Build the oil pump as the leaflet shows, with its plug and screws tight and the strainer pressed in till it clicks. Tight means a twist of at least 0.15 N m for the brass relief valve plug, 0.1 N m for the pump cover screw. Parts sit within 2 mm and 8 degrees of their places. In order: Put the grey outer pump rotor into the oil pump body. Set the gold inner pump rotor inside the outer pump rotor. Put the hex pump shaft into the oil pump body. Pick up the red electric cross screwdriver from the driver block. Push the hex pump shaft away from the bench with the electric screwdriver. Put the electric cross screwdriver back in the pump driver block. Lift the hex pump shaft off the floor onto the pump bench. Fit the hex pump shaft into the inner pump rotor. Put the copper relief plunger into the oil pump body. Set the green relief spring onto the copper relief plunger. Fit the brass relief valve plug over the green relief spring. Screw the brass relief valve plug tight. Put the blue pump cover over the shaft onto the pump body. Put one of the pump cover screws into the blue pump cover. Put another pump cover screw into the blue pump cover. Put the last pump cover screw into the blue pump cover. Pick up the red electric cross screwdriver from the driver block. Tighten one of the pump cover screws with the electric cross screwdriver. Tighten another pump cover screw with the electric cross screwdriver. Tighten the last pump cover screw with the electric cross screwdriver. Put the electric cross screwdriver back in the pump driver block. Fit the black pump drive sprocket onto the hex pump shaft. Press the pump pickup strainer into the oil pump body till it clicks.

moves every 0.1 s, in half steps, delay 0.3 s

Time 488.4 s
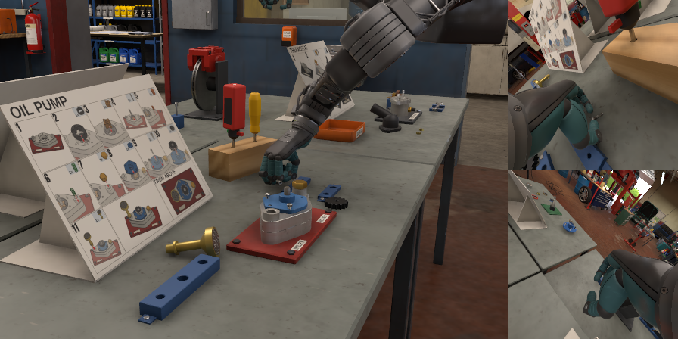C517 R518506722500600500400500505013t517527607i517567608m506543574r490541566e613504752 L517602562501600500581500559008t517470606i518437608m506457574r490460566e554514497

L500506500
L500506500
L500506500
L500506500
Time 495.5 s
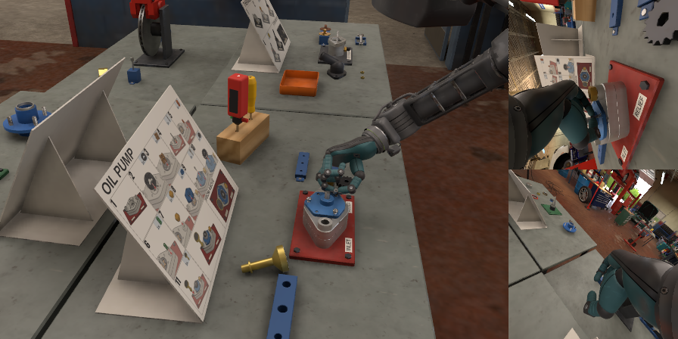C532 R487574681500600500402500481013t517527607i517567608m506543574r490541566e572572733 L545651463472558423594500465000t517465606i519444608m506457569r490459560e631555456

L503506505484500504500
L503506505486500505500
L501504504491500504500
hold
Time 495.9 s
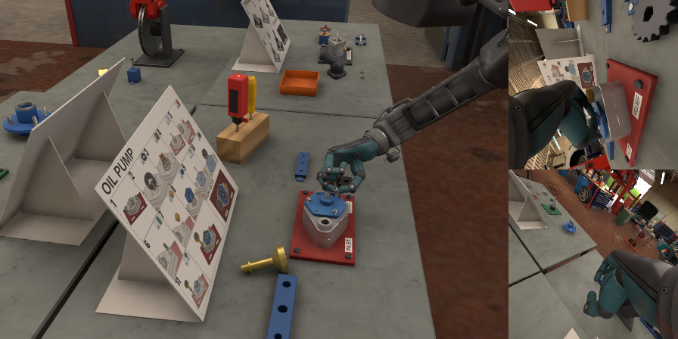C532 R487574681500600500402500481013t517527607i517567608m506543574r490541566e572572733 L545651464469547417594500465000t517465606i519444608m506457569r490459560e626557455

hold
hold
L502502500t500499500i500501499
Lt500501500i500501500
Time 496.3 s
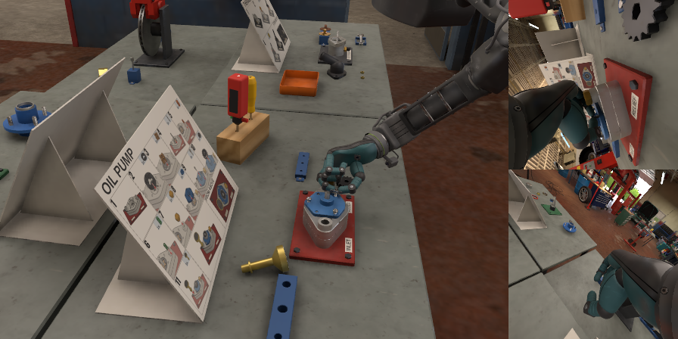C532 R486574681500600500402500481013t517527607i517567608m506543574r490541566e572572733 L545652465468540414594501465000t518465606i519444608m506457569r490459560e622560455

Lt500502500i500498500
Lt500504500i499496500
hold
Lt500501500
